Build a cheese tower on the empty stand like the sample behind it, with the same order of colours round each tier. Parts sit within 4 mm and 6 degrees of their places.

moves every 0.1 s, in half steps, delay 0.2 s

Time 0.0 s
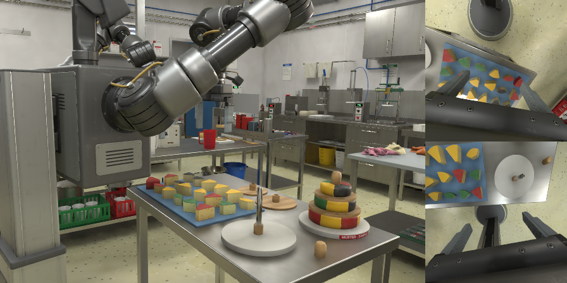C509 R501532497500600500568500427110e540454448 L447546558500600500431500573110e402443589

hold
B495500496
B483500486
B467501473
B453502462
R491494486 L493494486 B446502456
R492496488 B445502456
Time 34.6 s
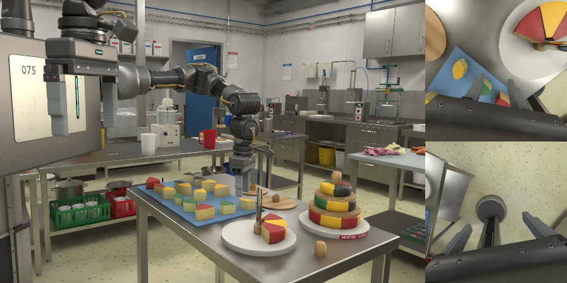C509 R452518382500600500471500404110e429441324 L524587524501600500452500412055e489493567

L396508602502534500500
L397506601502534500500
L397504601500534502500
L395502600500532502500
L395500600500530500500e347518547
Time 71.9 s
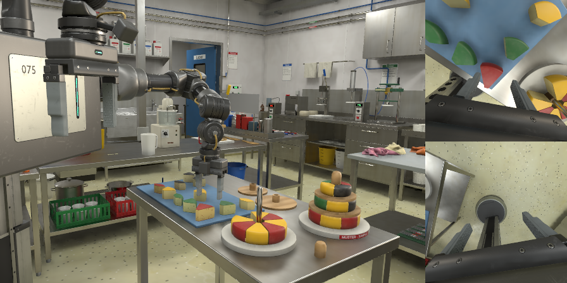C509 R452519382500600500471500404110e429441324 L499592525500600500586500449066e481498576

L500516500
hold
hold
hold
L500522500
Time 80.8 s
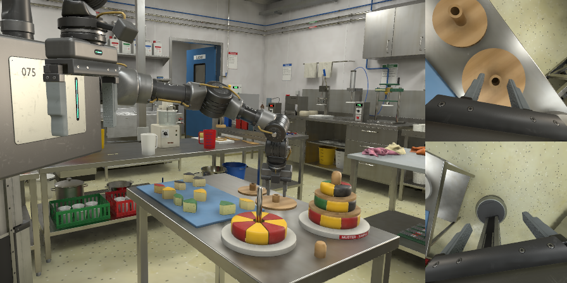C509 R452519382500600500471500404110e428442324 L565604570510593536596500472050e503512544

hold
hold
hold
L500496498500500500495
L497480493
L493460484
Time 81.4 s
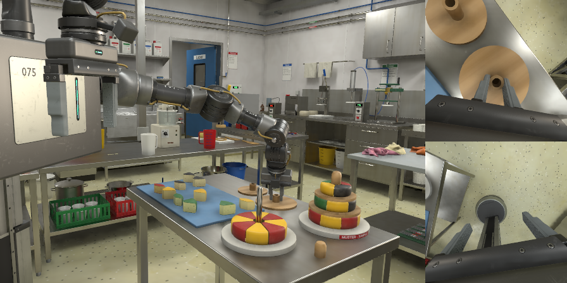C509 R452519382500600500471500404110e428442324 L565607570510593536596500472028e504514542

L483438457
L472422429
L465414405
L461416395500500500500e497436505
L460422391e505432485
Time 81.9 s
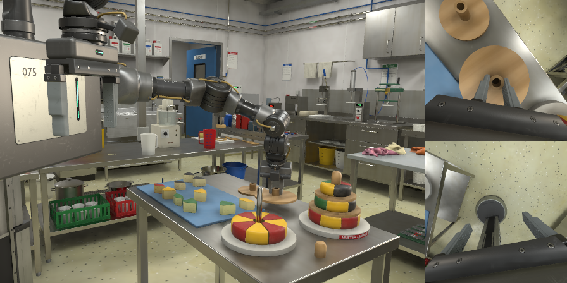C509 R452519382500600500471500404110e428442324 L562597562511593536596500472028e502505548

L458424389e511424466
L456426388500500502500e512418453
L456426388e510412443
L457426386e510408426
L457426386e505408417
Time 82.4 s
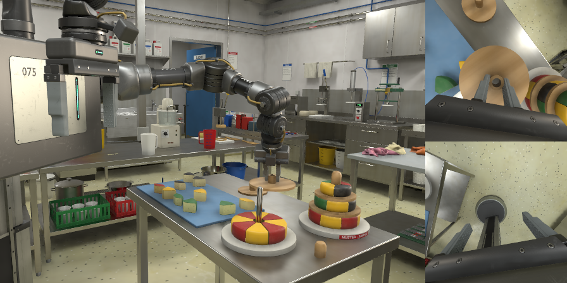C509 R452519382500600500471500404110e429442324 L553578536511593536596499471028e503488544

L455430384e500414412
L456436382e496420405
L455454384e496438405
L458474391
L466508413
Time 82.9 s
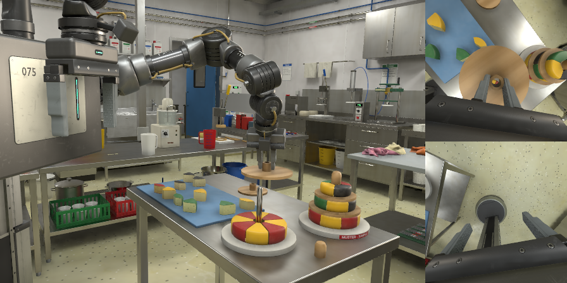C509 R452519382500600500471500404110e429442324 L543561509511593536596499471028e504467526

L478534440
L488544469
L496534489
L498518500
hold
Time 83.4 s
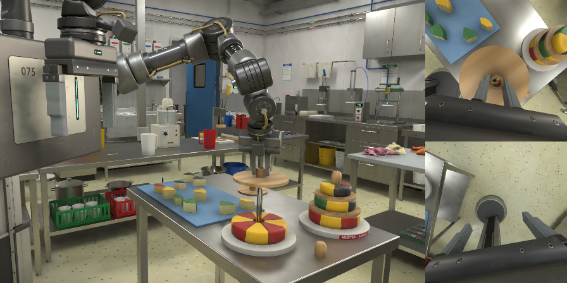C509 R452519382500600500471500404110e429442324 L537563490511593536596500472028e506466510

L498498500
hold
hold
L500506500
L500512500
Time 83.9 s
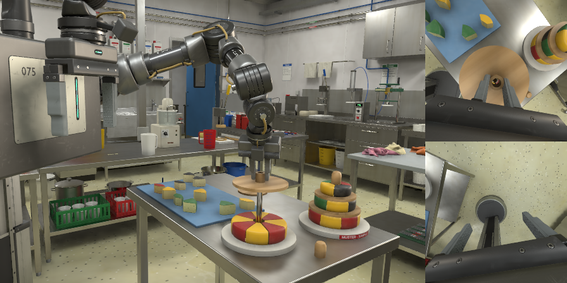C509 R452519382500600500471500404110e429441324 L536565489511593536596500472028e507468510

L500516500
L500520498
L500532498
L500546498
L500572500
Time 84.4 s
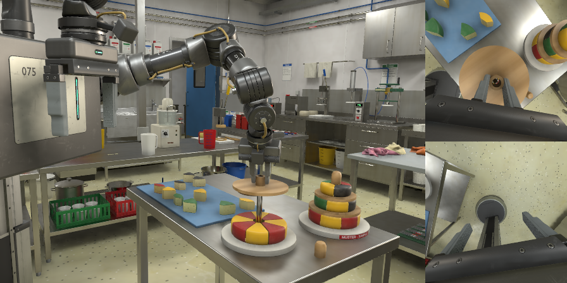C509 R452519382500600500471500404110e429442324 L537568489511593536596500472028e507470510

L500590500e516562483
L500586500e512556480
L500564500
L500540500
L500526500
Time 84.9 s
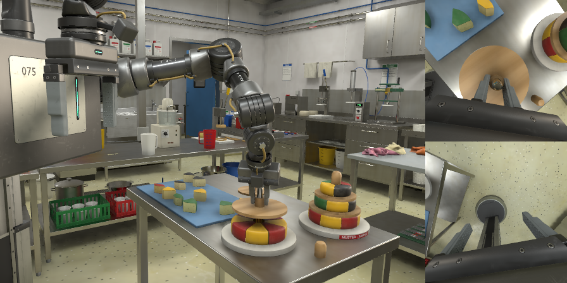C509 R452519382500600500471500404110e429441324 L537585489510593536596500472028e510482506

L500516500
L500512500
hold
hold
hold
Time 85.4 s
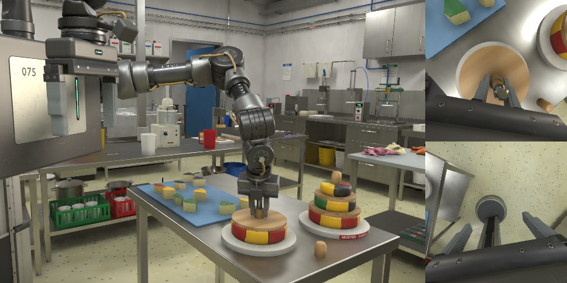C509 R452519382500600500471500404110e428442324 L537592489511593536596500472028e511487505

L500500500500500500524
hold
hold
hold
hold
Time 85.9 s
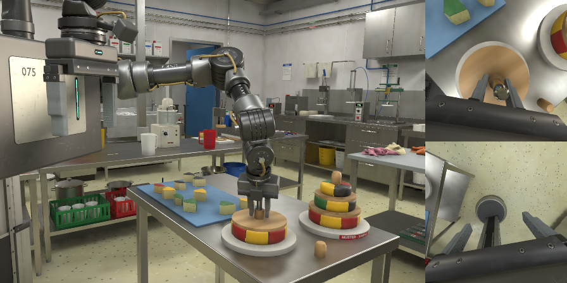C509 R452519382500600500471500404110e428442324 L537592489511593536596500472041e511487505

hold
L500490502
L499474504
L503460523498502500500
L511454554494506501500
L516464585487512505500e485474617
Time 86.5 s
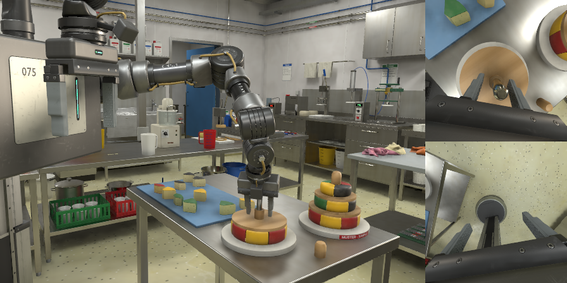C509 R452519382500600500471500404110e428442324 L537591489511593536596500472052e511486506

L522482607480518508500e474500660
L515500620475524511500e462528676
L502512623473528513500e445542678
L475512615475528513526e433536661
L445512603474528515500e421534647
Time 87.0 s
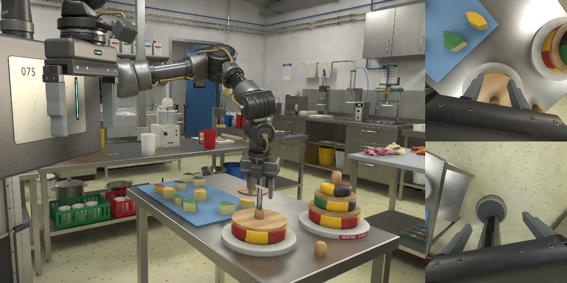C509 R452519382500600500471500404110e429442324 L540584509510597523592500461052e506483535

L418510585479524514500e415534631
L403512571483520511500e412532614
L411524554490512506500e427528584
L435540535495506503500e452534551
L463546519e476536526
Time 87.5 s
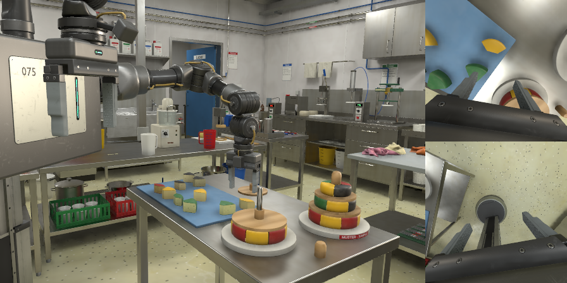C509 R452519382500600500471500404110e428442324 L526587533502600502582500442078e486491570

L484538507500500502500e495524505
L496524501
hold
hold
L500500500
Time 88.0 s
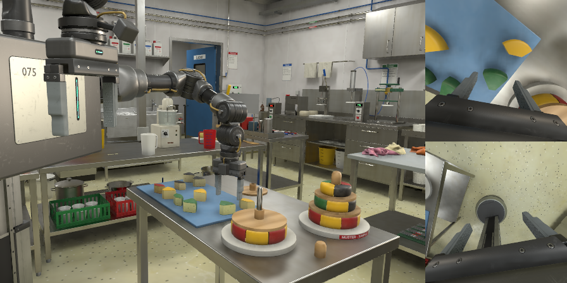C509 R453519382500600500471500404110e428441324 L517596538500600500580500440078e480497577

hold
L500504500
L500520500
L498538502
L498544502
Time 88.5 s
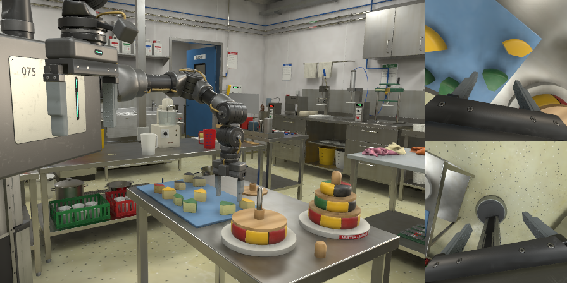C509 R452519382500600500471500404110e429442324 L517596538500600500580500440078e480498576

L500540502500500500481
L500524500
hold
hold
L500496500
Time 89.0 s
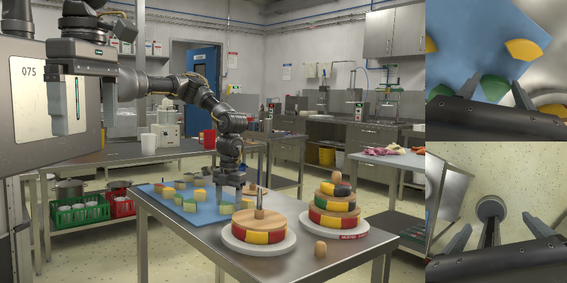C509 R452519382500600500471500404110e429441324 L516605538500600500580500440062e482501575

L500482498500500500497
L508462491500502500497
L525440469500506500497
L547428445500510500500
L566432422500518500500
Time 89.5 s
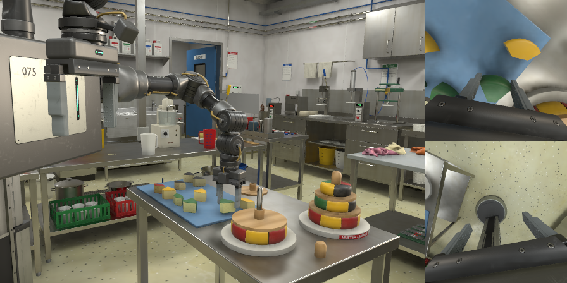C509 R452519382500600500471500404110e429442324 L517602538500600500580500440061e481500575

L579446409500526500500e570464413
L585460402500530500500
L585470400500530500500
L581480401500528500500
L572490401500524500500
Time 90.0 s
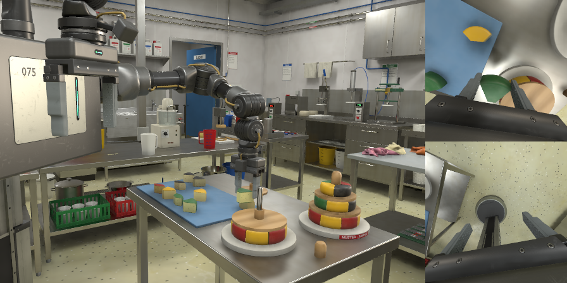C509 R452519382500600500471500404110e428442324 L533588520500600500569500427061e495492560

L553510415500516498500
L530526435
L508534463
L497526483
L495514497
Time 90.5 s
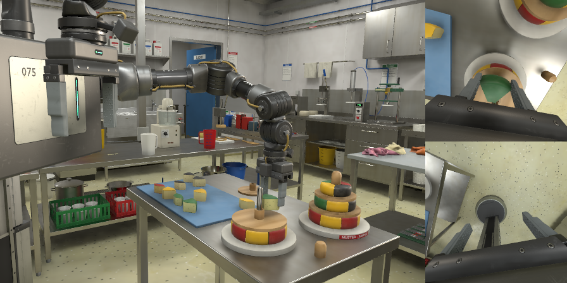C509 R452519382500600500471500404110e428442324 L548588499500600500556500417061e507493536

hold
L498500500
hold
hold
L500502500500500500514
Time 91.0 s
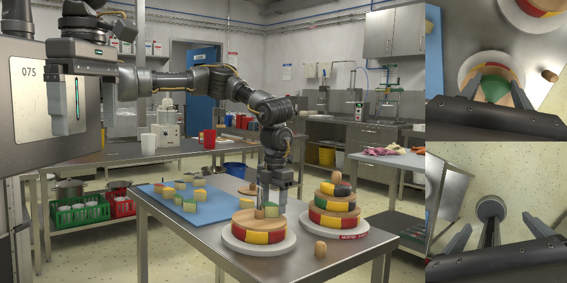C509 R452519382500600500471500404110e428442324 L548591496500600500556500417061e508495534

hold
hold
hold
hold
hold
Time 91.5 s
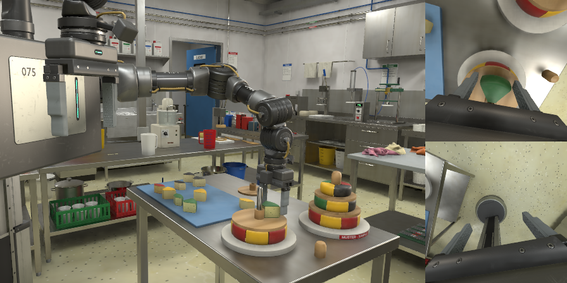C509 R452519382500600500471500404110e428442324 L548591496500600500556500417075e508495534

L502488502
L505470507
L506442520500502500500e493462515
L499416541e482444537
L482418566500506500500e470446563
L456446593500510502500e456466593
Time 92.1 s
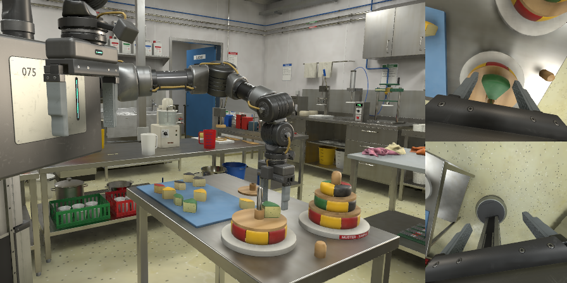C509 R452519382500600500471500404110e428442324 L549586498500600500555500417075e507492535

L434484608500516502500e443490613
L420516614500518500500e434506617
L417534609500520500503
L416540607500520500500
L414538604500522502500
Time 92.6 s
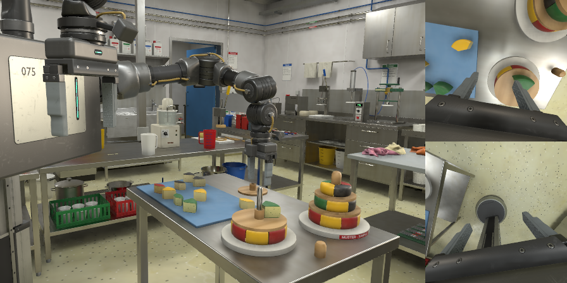C509 R452519382500600500471500404110e429442324 L537576519500600500547500412075e495485557

L414534604500522502500
L414530606502522500500
L413526608500520500500
L414524606500516500500
L414520606500512500500
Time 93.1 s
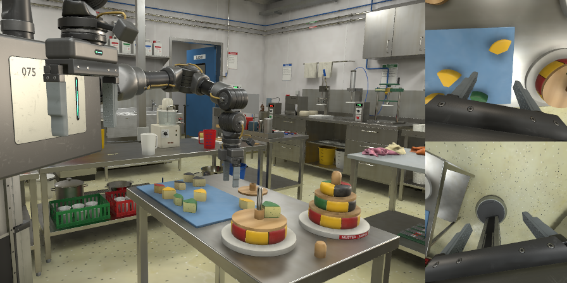C509 R452519382500600500471500404110e428442324 L516585545500600500530500405078e474493581

L425522592502508500500
L439530573
L461536549e453512519
L483534523e482500506
L497524505e502494500
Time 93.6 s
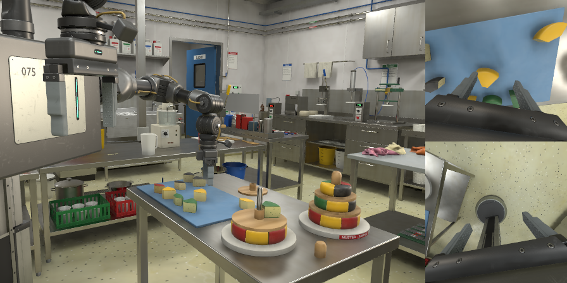C509 R452518382500600500471500404110e428442324 L497591568500600500521500402078e447504595

hold
hold
L500500500
hold
L500504500
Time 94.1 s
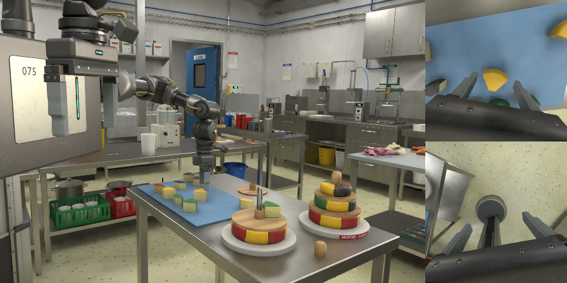C509 R452519382500600500471500404110e429441324 L495596571500600500521500402078e445503596

L500520498
L500538500
L500544500
L502538500500500500480
L500524500
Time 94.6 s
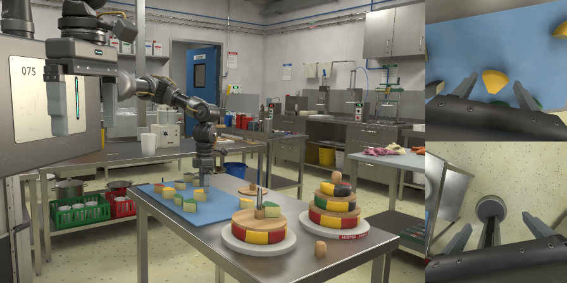C509 R452519382500600500471500404110e429441324 L495600571500600500521500402078e447503595

hold
hold
L500496498
L501480496
L501462488500504500500
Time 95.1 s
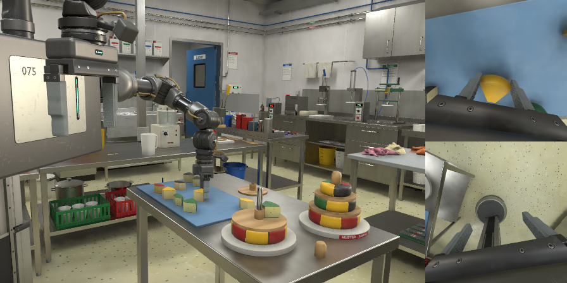C509 R452519382500600500471500404110e429441324 L495605571500600500521500402061e449503595

L496444454500514500500
L493436417500526500500
L494444386500540500500
L492460374500550500500
L494474368500558500500
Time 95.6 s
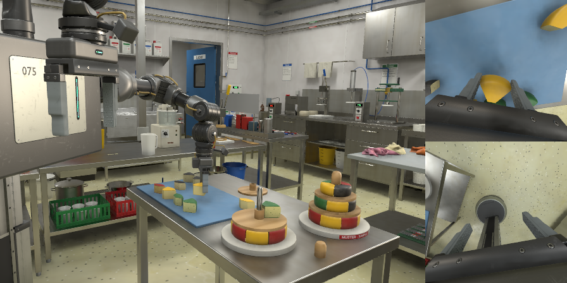C509 R452519382500600500471500404110e429441324 L494596563500600500513500401061e449503595

L498480369500562502500
L506480368500566502500e616476425
L512482370500570502500e620474409
L519480371498572500500e610476399
L527482373498572502500e601480393
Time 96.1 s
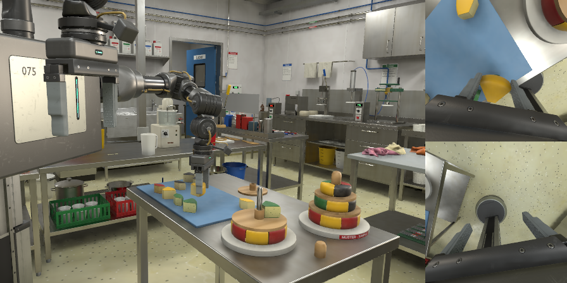C509 R452519382500600500471500404110e429441324 L494589532500600501465501406061e472499583

L538484379500570500500e591478389
L548484381500568500500e582472385
L561486386500566500500e569464380
L575486391498564500500e555466389
L588488402498560500500e542478399
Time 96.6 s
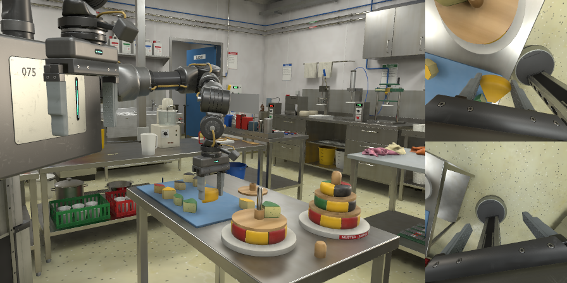C509 R452518382500600500471500404110e429441324 L502585502500600501419501442061e497493557

L597492408498554500500e535490403
L605500422500542500500e529494402
L604508436500530500500
L586524461
L558542486500506498500
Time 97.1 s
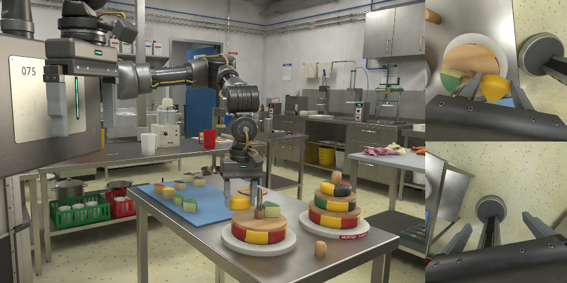C509 R452519382500600500471500404110e429442324 L524583478500600500401500486061e508488531

L532544505e506538493
L512534511
L502518511
hold
hold
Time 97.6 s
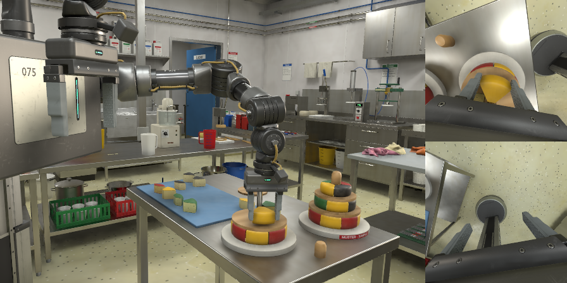C509 R452519382500600500471500404110e428442324 L537590474500600500400500494061e511494521

hold
hold
L500500502500500500514
hold
hold
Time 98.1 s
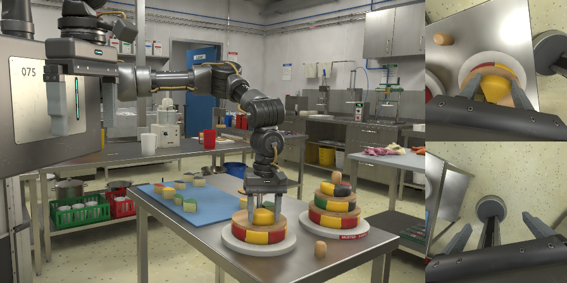C509 R452519382500600500471500404110e428442324 L537591475500600500400500494061e511494522

hold
hold
hold
L500488502
L499468504498498500500
L494448527498490500500
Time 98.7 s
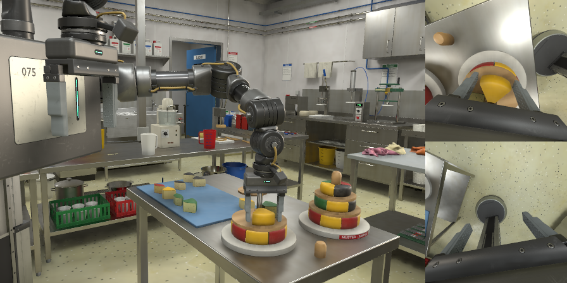C509 R452519382500600500471500404110e428442324 L537591475500600500400500494075e511494522

L488440567500480500500
L481448606500466500500
L478468630500454502500
L476492640500446502500
L476508640500440502500
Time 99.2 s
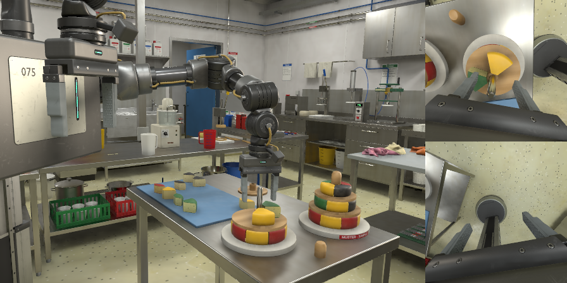C509 R452519382500600500471500404110e428442324 L535580489501600500403501477075e507488535

L476514638502436500496e440510606
L477516636502432500500
L475516634502428500500
L473518633500426500500
L474518631500426500500
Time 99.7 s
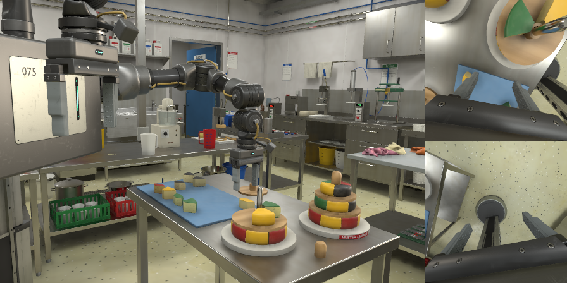C509 R452519382500600500471500404110e428442324 L529582523500600500428500431071e493490562

L472516631500426500500
L470514631502426500500
L466512632502426500500
L462510629500426500500
L458508628500428500500
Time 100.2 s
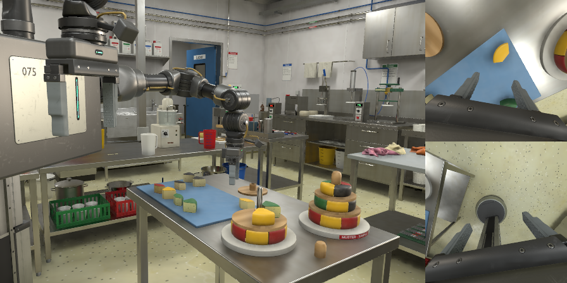C509 R452519382500600500471500404110e429442324 L521586555500600500483500401071e474496582

L452504629502432500500
L446500629502434500500
L440496626500440500500
L432498627500444500500
L430502624502454500500
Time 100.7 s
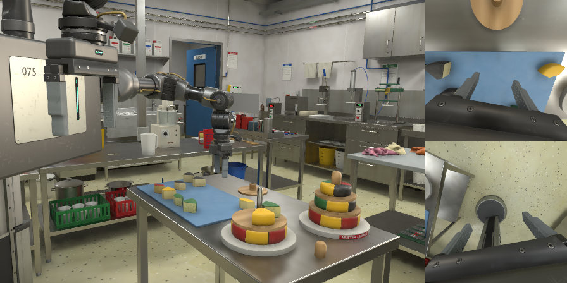C509 R452519382500600500471500404110e428442324 L509587586500600499541500409071e454501593

L431510622502464500500e443500518
L442520610502478500500e461488508
L452534592502490500500
L469540559
L486540528
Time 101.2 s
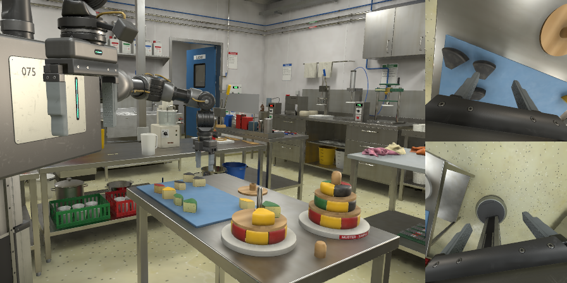C509 R452519382500600500471500404110e429442324 L493589615500600499567500426071e439502598

L497528505
hold
hold
hold
hold
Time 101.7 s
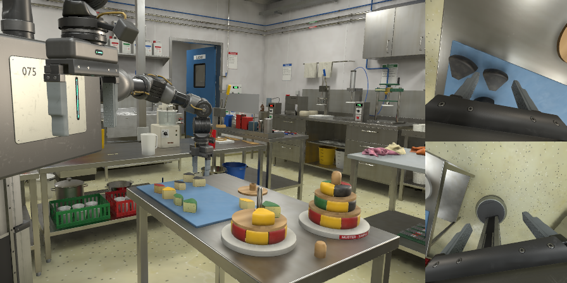C509 R452519382500600500471500404110e429441324 L490596620500600500567500426071e439502598

L500520500
L500540498500498500500
L500548498
L502540498500500500487
L500524500
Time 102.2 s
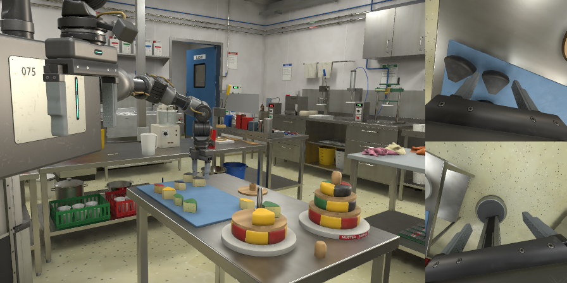C509 R452519382500600500471500404110e429441324 L490601620500600500568500427071e440502597

hold
hold
L498496498
L502484492500498500500
L505470478500492500500
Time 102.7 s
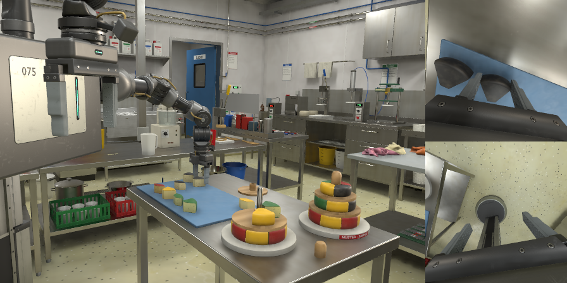C509 R452519382500600500471500404110e429441324 L490605620500600500568500426060e443503597

L515462442500480500500
L521464400500466500500
L527472373500454500500
L529480365500444500500
L530488361500436500500
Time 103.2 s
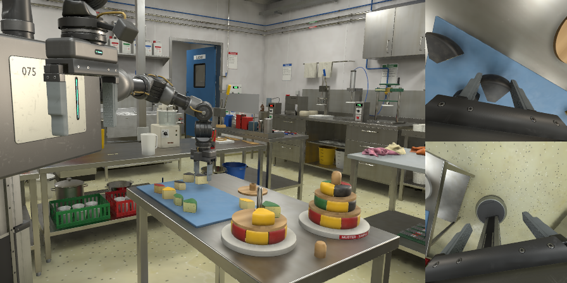C509 R452519382500600500471500404110e429441324 L493598607500600500579500438060e440502597

L529492363498430500500
L529492365498426500500
L528490369498424500500
L529488367498422502500
L528488369500422502500
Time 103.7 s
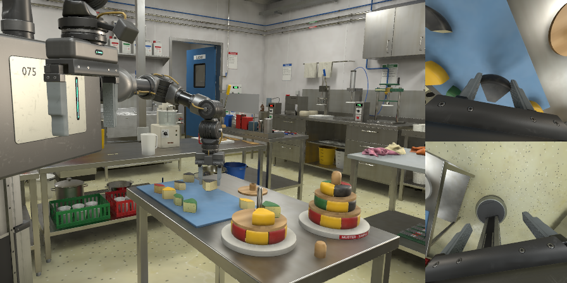C509 R452519382500600500471500404110e429441324 L501596574501600500599499489060e447502595

Re500500500 L531484367500424502500e593494450
L529482367500424500500e598488443
L530476369498426500500
L527472367498428500500
Re500500500 L529468365498434502500e596470414
